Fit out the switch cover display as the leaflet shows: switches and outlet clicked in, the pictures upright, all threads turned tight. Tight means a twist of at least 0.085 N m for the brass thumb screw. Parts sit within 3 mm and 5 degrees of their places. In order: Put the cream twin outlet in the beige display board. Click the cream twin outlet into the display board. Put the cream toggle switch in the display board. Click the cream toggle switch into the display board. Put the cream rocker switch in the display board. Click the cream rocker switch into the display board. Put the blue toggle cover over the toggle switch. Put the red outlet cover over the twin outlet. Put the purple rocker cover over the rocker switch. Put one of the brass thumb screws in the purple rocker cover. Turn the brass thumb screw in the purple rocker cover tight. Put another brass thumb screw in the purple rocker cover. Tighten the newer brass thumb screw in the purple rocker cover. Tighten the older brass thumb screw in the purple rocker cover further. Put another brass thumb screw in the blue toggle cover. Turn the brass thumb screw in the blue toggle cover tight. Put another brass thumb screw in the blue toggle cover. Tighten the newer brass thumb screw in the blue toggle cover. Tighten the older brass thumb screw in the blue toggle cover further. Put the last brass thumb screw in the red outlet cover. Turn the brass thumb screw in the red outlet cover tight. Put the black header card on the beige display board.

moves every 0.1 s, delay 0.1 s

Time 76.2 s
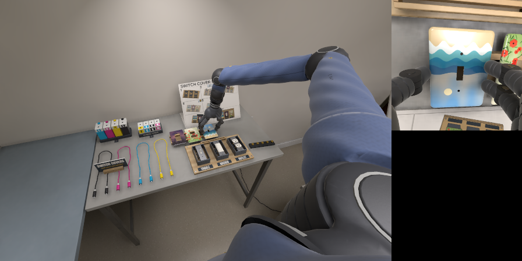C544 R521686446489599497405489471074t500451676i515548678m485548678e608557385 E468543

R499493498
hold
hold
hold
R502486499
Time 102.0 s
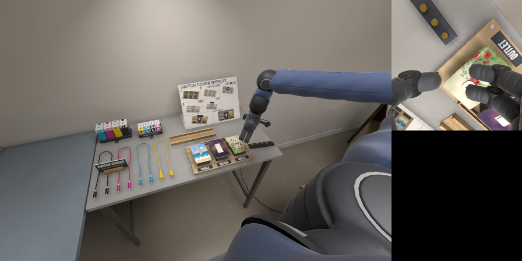C544 R572671415502599515455514412031t500470658i515524660m485522660e656558344 E468543

R519520505492467498500t500502500i500499500
R516518503494473499500t500508497i500495498m500495498
R512515502496480500500t500505500i500499500m500499500
R508514501497486500500t500507498i500494498m500494498
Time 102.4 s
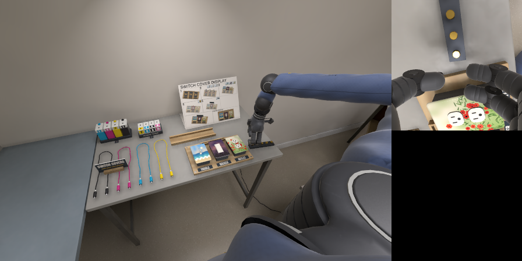C544 R581681417501600504501504400023t500474658i515520660m485520660e656559345 E468543

R504515501498491500500t500500502i500502501m500502501e495500508
R502511499499495500500e496499506
Re499500502
hold
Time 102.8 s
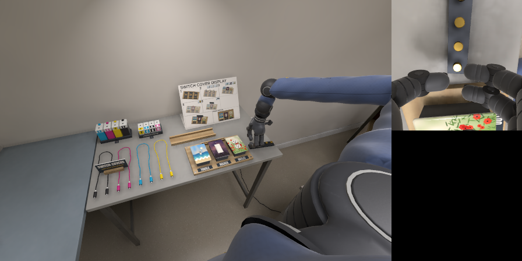C544 R583688417500600500516500401016t500479658i515518659m485518659e654560347 E468543

hold
hold
R499499499
hold
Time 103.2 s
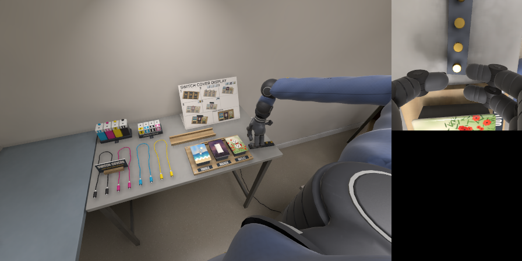C544 R584688417500600500517500401020t500478659i515520660m485520660e654560347 E468543

R499499499
hold
hold
R500506498e499507501
